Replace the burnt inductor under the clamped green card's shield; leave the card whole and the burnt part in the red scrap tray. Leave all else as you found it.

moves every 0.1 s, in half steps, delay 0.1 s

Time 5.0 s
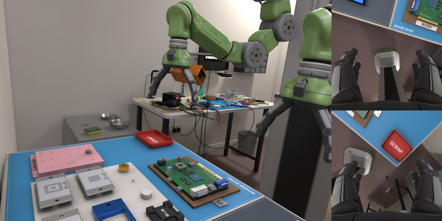C513 R506529441497600495403499526126t518426647i518574647m482574647r482426647e574492475 L574541375491600500427494568126t518574647i518426647m482426647r482574647e643504411

R502498501 L502498501
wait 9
B500498495
B501492481
B502485463
B502479447
B502475438
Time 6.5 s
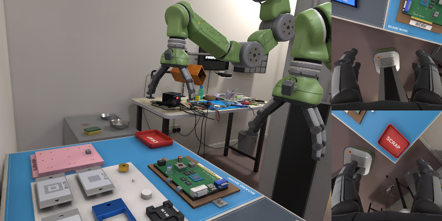C513 R502529452496600495405498532126t518426647i518574647m482574647r482426647e570492483 L565541381490600501432493573126t518574647i518426647m482426647r482574647e633504413

L496500507 B503473434
B503475439
B502479449
B501486465
R511494493 B500494484
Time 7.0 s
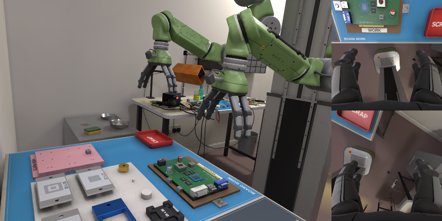C513 R489530490496600495414499552126t518426647i518574647m482574647r482426647e565492503 L536541407492600502449494586126t518574647i518426647m482426647r482574647e613504421

hold
hold
hold
hold
hold
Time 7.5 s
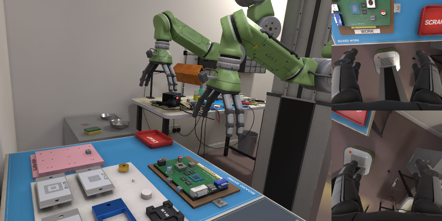C513 R490529490495600496415498553126t518426647i518574647m482574647r482426647e565492503 L536541407491600503450493587126t518574647i518426647m482426647r482574647e612504421

hold
hold
hold
hold
hold
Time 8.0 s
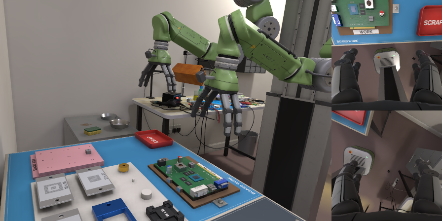C513 R490530491496600496415499553126t518426647i518574647m482574647r482426647e565492503 L535541408491600502451494587126t518574647i518426647m482426647r482574647e612504422

R499498497502492501500 L501496498499500502500t500495500i500505500m500505500r500495500
R495496492502482504500 L498492496498500503500t500489500i500511500m500511500r500489500
R492492486505470508500 L495486492495500504500t500488500i500512500m500512500r500488500
R489490479510456511500 L495478490493500507500t500490500i500511500m500511500r500489500
R486486470515438514500 L492472486491498511500t500493500i500511500m500511500r500489500
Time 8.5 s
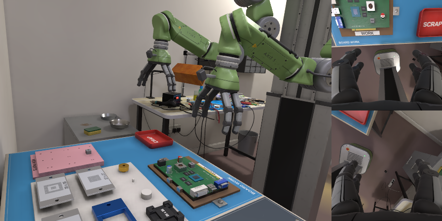C513 R489529490494600497409496542126t518426647i518574647m482574647r482426647e564492503 L534540407490599501451494587113t518564647i518436647m482436647r482564647e612504422

R483484463518422516500 L489468479490498513500t500495500i500511500m500511500r500489500
R481482458521410515500 L486462477489498514500t500495500i500511500m500511500r500489500
R483480455525404517500 L485458474486498515500t500494500i500511499m500511499r500489499
R486480454527400517500e508492491 L484456476485498517500t500493500i500511495m500511495r500489495
R489480453530400516500e511490493 L484456476487498518500t500492500i500512490m500512490r500488490
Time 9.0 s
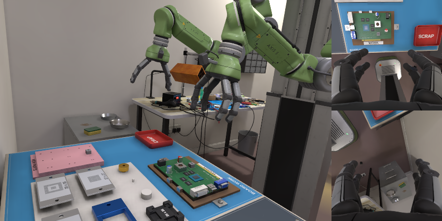C513 R483525480479598505406482471126t518426647i518574647m482574647r482426647e564491501 L531531402478597491450497586087t518554647i518452647m482452647r482548647e612503422

R493480454531400514500e512492496 L484456476487498518500t500491499i500513485m500513485r500487485
R496482453533402515500e514494497 L485456474486498519500t500491495i500511488m500511488r500489488
R498480454536402515500e514494499 L485456474486498519500t500491492i500510493m500510493r500490493
R501480456538402514500e516494501 L485458474487498518500t500491489i500510498m500510498r500490498
R504480455540404515500e515494502 L482456475487498518500t500488488i500506500m500506500r500494500
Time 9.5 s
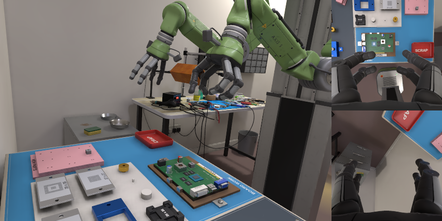C513 R480520467459591505478496403126t518426647i518574647m482574647r482426647e569489500 L525518394462590478448500586052t518539641i518472631m482472631r482528631e612503422

R506480457542404516500e518492504 L482458475487498520500t500490492i500505500m500505500r500495500
R507480458544406516500 L484458476487498520500t500492495
R509480459547406515500 L485458474487498520500t500494499
R511478460549408516500 L486460477488498519500t500495500
R511478460549408516500 L487466480490498517500t500495499i500501499m500501499r500499499
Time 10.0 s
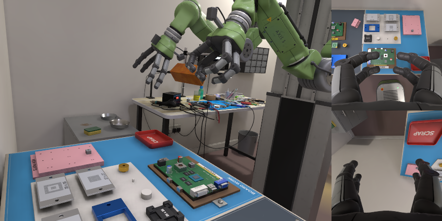C513 R481515456446584500550532420126t518426647i518574647m482574647r482426647e572487501 L520508388449580468447500585033t518526631i518478631m482478631r482522631e612504421

R511478460551408517500 L489472484492498514500t500495498i500505498m500505498r500495498
R511480462551410520500 L493476489494498510500t500498500i500501500m500501500r500499500
R513480463553412521500 L496484491495498509500t500499500i500504499m500504499r500496499
R512478465555412522500 L499490494t500501501i500498501m500498501r500502501
R513476463555412522500e505496503
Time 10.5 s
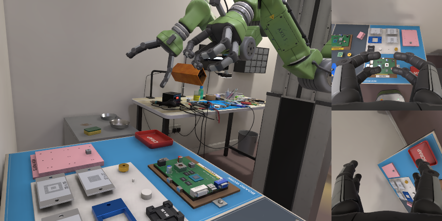C513 R483509444436576488576565510126t518426647i518574647m482574647r482426647e576485503 L517501383441571462445500584024t518521630i518481630m482481630r482519630e613504421

R511476462556412523500e502506501 L502496501499500502500
R510478461557412526500e501502498
R509476463557414526500e498500496
R509476463556414527500e494500494
R507476462554416526500e494500491
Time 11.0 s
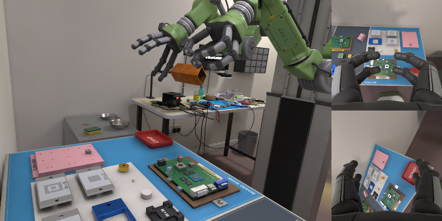C513 R485503434435572475523550584126t518426647i518574647m482574647r482426647e576485502 L517501383441571461445500584027t518522631i518479631m482479631r482521631e612505421

R507476462551420527500e488502485 Le500496500
R505480465545428526500e488500485
R505484473539440521500 L503500499
R504488479532454517500
R504490486520468513500e488506488 Le500498500
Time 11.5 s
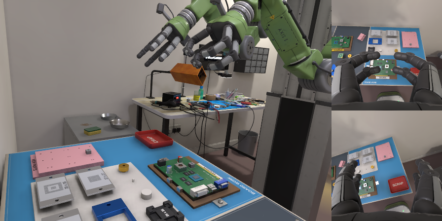C513 R486498425439571464457509590126t518426647i518574647m482574647r482426647e573484499 L517501383441571461445500584027t518522631i518479631m482479631r482521631e613504421

R504492490512478507500
hold
R501498498502496501500
hold
hold
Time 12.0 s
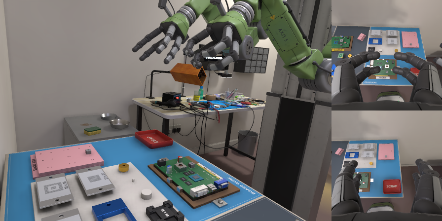C513 R486497423441571461445500584126t518426647i518574647m482574647r482426647e572485498 L517501383441571461445500584027t518522631i518479631m482479631r482521631e613504421

hold
hold
R503498502
L503498502
R503498502
R503498502
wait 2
R502502501 L502502501
R502510501e498514499 L502510501e496514500
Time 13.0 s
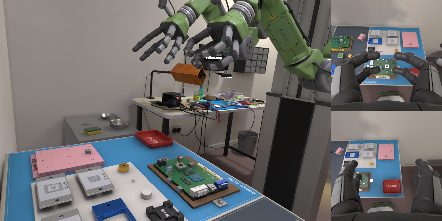C513 R487497423441571461445500584126t518426647i518574647m482574647r482426647e572485498 L517501383441571461445500584027t518522631i518479631m482479631r482521631e613504421

R502522501e498528499 L502524501e496528500
R503536499e498540499 L502536501e497542498
R503546499e500548500 L503546499e498548499
R502558501e502554501 L503558499e503554499
R502560501e503554502 L502562501e506554501
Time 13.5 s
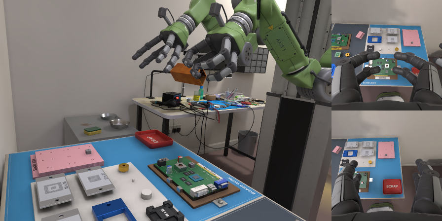C513 R487506423441571461445500584126t518426647i518574647m482574647r482426647e572495499 L517510383441571461445500584027t518522631i518479631m482479631r482521631e613515421

R502552501e502550501 L503552502e502550501
R503548502e500550500 L503546502e500548500
R503544502e498548499 L502542501e498546499
R502544501e498546499 L502546501e498546499
R503542499e498546499 L502544501e498546499
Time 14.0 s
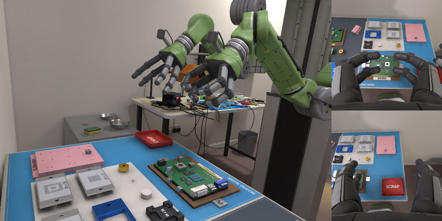C513 R487520423441571461445500584126t518426647i518574647m482574647r482426647e572508499 L517524383441571461445500584027t518522631i518479631m482479631r482521631e613528421

R502546501e500546500 L502546501e500546500
R502544501e500546500 L502544501e498544499
R502542501e498544499 L502542501e498544499
R503536499e498542496 L503534499e494542499
R502526501e498536496 L503526499e492536498
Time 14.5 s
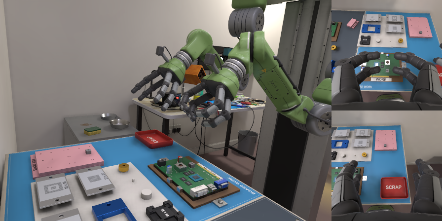C513 R487532423441571461445500584126t518426647i518574647m482574647r482426647e572520499 L517535383441571461445500584027t518522631i518479631m482479631r482521631e613539421

R502510501
hold
hold
hold
hold
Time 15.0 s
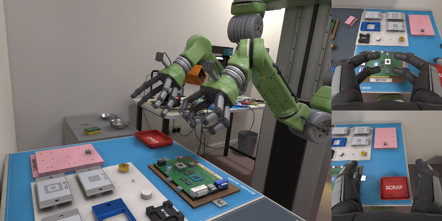C513 R487534423441571461445500584126t518426647i518574647m482574647r482426647e572522498 L517538383441571461445500584027t518522631i518479631m482479631r482521631e613542421

L498508499
L494518499
L489532495
L483544494
L476556490
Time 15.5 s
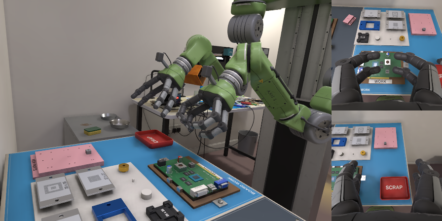C513 R487534423441571461445500584126t518426647i518574647m482574647r482426647e572522498 L515541382441571461445500584027t518522631i518479631m482479631r482521631e613542421

L474562489
L479558489500502500500
L484548492
L491536495
L498524499
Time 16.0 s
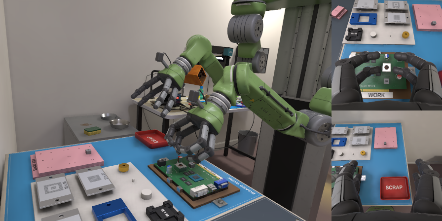C513 R487534423441571461445500584126t518426647i518574647m482574647r482426647e572522498 L509557380441571462446500584027t518522631i518479631m482479631r482521631e614544421

L500514500
L502508501
hold
hold
hold
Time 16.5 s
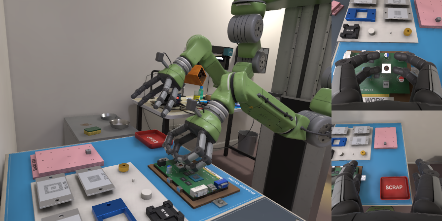C513 R487534423441571461445500584126t518426647i518574647m482574647r482426647e572522498 L508560379441571462446500584027t518522631i518479631m482479631r482521631e615545421

Lt500494500i500505500m500505500r500495500
L502500501
Li500505500m500505500r500495500
Lt500497500i500505500m500505500r500495500
Lt500498500i500504500m500504500r500496500
Lt500498500m500500499r500499500
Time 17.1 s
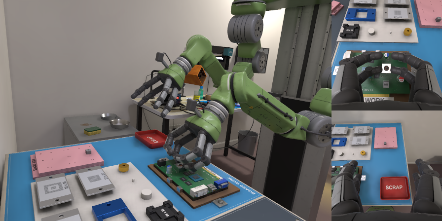C513 R487534423441571461445500584126t518426647i518574647m482574647r482426647e572522498 L508560379441571462446500584013t518515631i518486631m482483631r482516631e615545421

Lt500500499i500503499m500504498r500496498
Lt500495495i500511493m500514492r500486492
Lt500489492i500519487m500522486r500478486
Lt500487492i500519486m500525483r500475483
Lt500492496i500511493m500525484r500476484
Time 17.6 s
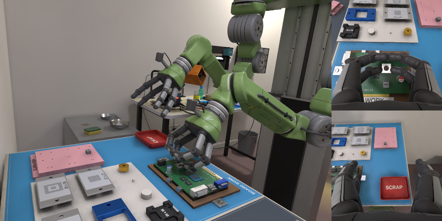C513 R487534423441571461445500584126t518426647i518574647m482574647r482426647e572522498 L508560379441571462446500584000t518509626i518496624m482483631r482516631e615545421

Lt500497499i500506497m500520488r500481488
Lt500502502i500501500m500514493r500486493
Lt500505505i500491505m500505500r500496500
Lt500505504
Lm500506499r500495499
Lt500501501i500497502m500507498r500494498
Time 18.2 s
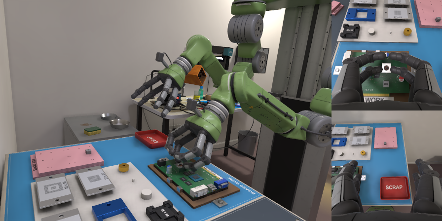C513 R487534423441571461445500584126t518426647i518574647m482574647r482426647e572522498 L509560379441571462446500584009t518513630i518488630m482484632r482516632e615545421

Lm500507498r500493498
Lm500508497r500493497
Lm500509497r500492497
Lr500491497
Lm500510496r500491496
Lm500511496r500490496
Lm500511495r500489495
Lm500512495
Lm500513494r500488494
R501500498t500505500i500495500m500495500r500505500
R501502498t500511500i500489500m500489500r500511500 Lm500514493r500487493
R500506496t500512500i500489500m500489500r500511500 Lm500515493r500486493
R500510493t500510500i500489500m500489500r500511500 Lm500515492r500486492
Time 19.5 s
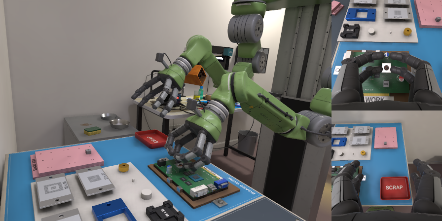C513 R487535423441571461445500584112t518436647i518564647m482564647r482436647e571522498 L509560380441571462446500584010t518513631i518487631m482484632r482516632e615544421

R499514490t500507500i500489500m500489500r500511500 Lm500516492r500485492
R500518488500502500500t500505500i500489500m500489500r500511500 Lm500516491
R499520486t500505500i500489500m500489500r500511500 Lm500517491r500484491
R499518486t500506499i500489499m500489499r500511499 Lm500518490r500483490
R499516486t500507499i500489495m500489495r500511495
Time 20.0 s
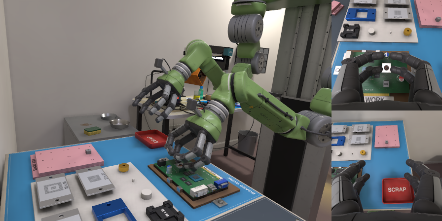C513 R486539420441571462446500584089t518445647i518550647m482550647r482450647e571523497 L509560379441571462446500584010t518513631i518487631m482484632r482516632e615544421

R500516488t500508499i500489490m500489490r500511490 Lm500519489r500482489
R499512490t500509499i500487485m500487485r500513485
R499508494t500509496i500489488m500489488r500511488 Lm500520488r500481489
Rt500509492i500489493m500489493r500511493 Lr500481488
Rt500509489i500490498m500490498r500510498 Lm500521487r500480488
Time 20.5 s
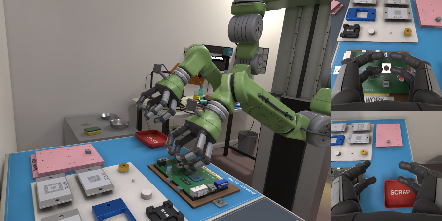C513 R486543417441571462446500584054t518460642i518530631m482530631r482470631e570525496 L509560379441571462446500584010t518513631i518487631m482484632r482516632e615544421

Rt500511488i500489499m500489499r500511499 Lr500480487
Rt500510492i500493500m500493500r500507500 Lm500522486r500479487
R503500499t500508496i500495500m500495500r500505500 Lr500479486
Rt500506499i500496500m500496500r500504500 Lm500523485r500478486
Rt500505500 Lr500478485
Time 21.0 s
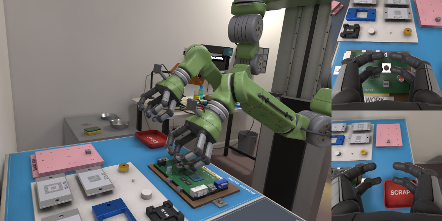C513 R486543417441571462446500584029t518474631i518519631m482519631r482481631e570525496 L509560379441571462446500584010t518513631i518487631m482484632r482516632e615544421

Rt500507500 Lm500524484r500477485
Rt500506500 Lr500477484
Rt500506500 Lm500525483r500476484
Rt500501499i500497499m500497499r500503499 Lr500476483
Rt500505497i500490495m500490495r500510495 Lm500526482r500475483
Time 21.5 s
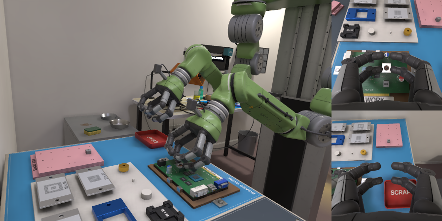C513 R486543417441571462446500584019t518482631i518517631m482517631r482483631e570525496 L509560379441571462446500584010t518513631i518487631m482484632r482516632e615544421

Rt500501499i500497499m500497499r500503499 Lr500475482
Rt500501501i500502501m500502501r500498501 Lm500527481
Lr500474481
Rt500500501 L500500500m500527480
L502496501m500528479r500473480
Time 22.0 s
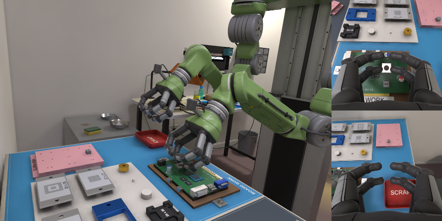C513 R486543417441571462446500584016t518483631i518515630m482515630r482485630e570525496 L509560379441571462446500584010t518513631i518487631m482484632r482516632e615544421

L503492502
L503488502r500472479
L503486502m500529478
L503482502r500472478
Lm500529477r500471477
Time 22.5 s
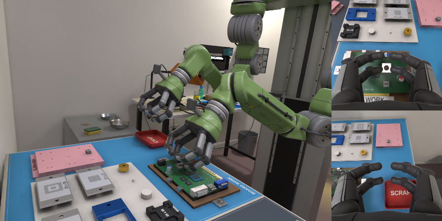C513 R486543417441571462446500584016t518483631i518516630m482516630r482484630e570525496 L508558379440570462446500584010t518513631i518487631m482484632r482516632e615544421

L505494503
hold
hold
hold
hold
